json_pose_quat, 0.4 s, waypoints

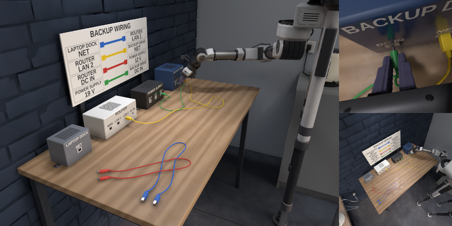R 838 -145 51, 57 2 -82, 2 -100 -1, 10. Base. Camera 158 1284 597, 42 -80 -43, -89 -46 -1
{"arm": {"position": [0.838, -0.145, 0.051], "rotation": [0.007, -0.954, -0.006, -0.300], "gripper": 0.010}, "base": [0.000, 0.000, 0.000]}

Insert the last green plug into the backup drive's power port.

{"arm": {"position": [0.844, -0.145, 0.051], "rotation": [0.006, -0.954, -0.007, -0.300], "gripper": 0.000}}
